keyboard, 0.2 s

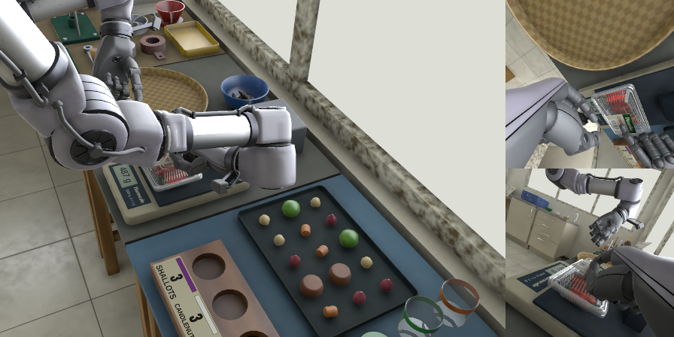R -93 635 713, -48 86 19, -53 -45 71, 0, tips 33 80 92, 27 111 121, 5 40 64, -11 37 59, -27 36 54. L -199 550 823, 48 26 -84, 48 -88 0, 4, tips 15 -33 124, 22 -61 125, 5 -44 74, -11 -40 66, -27 -38 60. Base. Camera 1432, 4 65 76, 100 -6 0

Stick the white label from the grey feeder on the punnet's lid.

R> f3
